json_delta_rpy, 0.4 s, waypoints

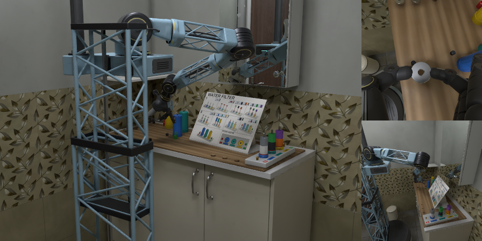R 560 269 992, 25 55 -80, 93 -35 5, 31, tips 0 -29 157, 30 108 171, 0 25 160, -30 106 172. Base. Camera -1356 -1179 1493, 81 54 -20, 56 -83 0

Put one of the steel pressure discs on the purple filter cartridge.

{"arm": {"position": {"x": 7.7, "y": -104.0, "z": 15.4}, "rotation": {"roll": -0.4, "pitch": -0.3, "yaw": -7.9}, "grip": 0.11, "thumb": {"thumb_x": 0.0, "thumb_y": 5.6, "thumb_z": -2.5}, "index": {"index_x": 0.0, "index_y": 0.2, "index_z": 0.0}, "middle": {"middle_x": 0.0, "middle_y": -9.4, "middle_z": -3.9}, "ring": {"ring_x": 0.0, "ring_y": 3.2, "ring_z": -1.7}}, "base": {"forward": -0.1, "left": 0.0, "turn_left": 0.0}}
